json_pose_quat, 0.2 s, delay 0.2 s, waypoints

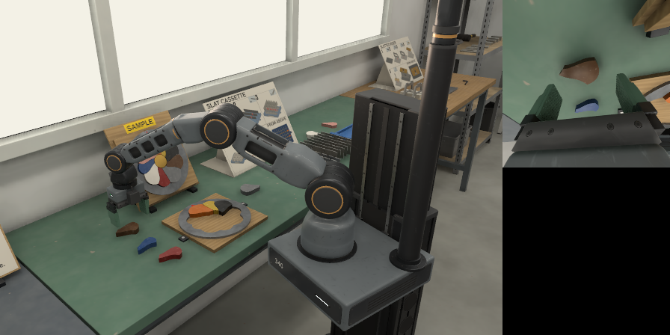R 441 -455 61, 0 1 -100, -97 -23 0, 90. Base. Camera 753 708 755, -49 -76 -43, -84 55 -2
{"arm": {"position": [0.441, -0.455, 0.061], "rotation": [0.002, -0.783, 0.622, 0.001], "gripper": 0.090}, "base": [0.000, 0.000, 0.000]}

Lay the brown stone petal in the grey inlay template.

{"arm": {"position": [0.455, -0.459, 0.045], "rotation": [-0.001, -0.761, 0.649, -0.002]}}
